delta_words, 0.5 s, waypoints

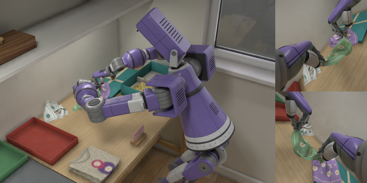R -257 1146 1775, -19 98 5, -96 -19 21, 0, tips 11 38 124, 21 46 124, 2 49 126, -13 47 122. L -342 1147 1654, -9 98 16, 44 19 -88, 0, tips 16 -39 125, 21 -52 126, 6 -48 125, -13 -47 121. Base. Camera 1281, 0 55 83, 100 0 0

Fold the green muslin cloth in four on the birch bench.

R right 28 up 60 tipaway 1 cw 4 tipleft 5t507534484i497483490m503490494r500500500 L right 25 up 61 near 15 tipaway 5 ccw 9 tipleft 2 open 1t504463482i498522490m499510494r500500500 B500500500
